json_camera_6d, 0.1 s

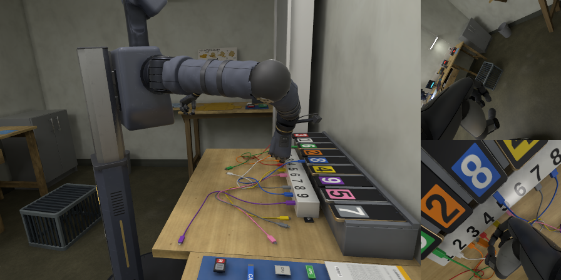R 268 53 1040, -2 28 96, -5 96 -28, 0, tips 16 38 107, 19 51 108, 7 45 63, -10 43 56, -22 42 51. L -129 -141 1550, -8 99 13, 74 15 -66, 7, tips 18 -32 107, 18 -62 108, 7 -44 74, -10 -40 66, -21 -39 59. Base. Camera 432, -5 -96 -28
{"right": {"position": [0.268, 0.053, 1.040], "rotation": [0.998, 0.057, 0.009, -0.052, 0.959, -0.279], "gripper": 0.000, "thumb": [0.016, 0.038, 0.107], "index": [0.019, 0.051, 0.108], "middle": [0.007, 0.045, 0.063], "ring": [-0.010, 0.043, 0.056], "little": [-0.022, 0.042, 0.051]}, "left": {"position": [-0.129, -0.141, 1.550], "rotation": [0.667, -0.043, 0.744, 0.740, 0.148, -0.656], "gripper": 0.007, "thumb": [0.018, -0.032, 0.107], "index": [0.018, -0.062, 0.108], "middle": [0.007, -0.044, 0.074], "ring": [-0.010, -0.040, 0.066], "little": [-0.021, -0.039, 0.059]}, "base": [0.000, 0.000, 0.000]}

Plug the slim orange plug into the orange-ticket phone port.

{"right": {"position": [0.285, 0.056, 1.038], "rotation": [0.999, 0.051, 0.018, -0.045, 0.962, -0.268], "gripper": 0.000, "thumb": [0.019, 0.052, 0.099], "index": [0.022, 0.038, 0.099], "middle": [0.007, 0.045, 0.064], "ring": [-0.010, 0.043, 0.056], "little": [-0.022, 0.042, 0.051]}, "left": {"position": [-0.129, -0.141, 1.551], "rotation": [0.667, -0.043, 0.744, 0.740, 0.148, -0.656], "gripper": 0.006, "thumb": [0.017, -0.031, 0.107], "index": [0.017, -0.063, 0.108], "middle": [0.007, -0.044, 0.074], "ring": [-0.010, -0.040, 0.066], "little": [-0.021, -0.039, 0.058]}, "base": [0.000, 0.000, -0.001]}
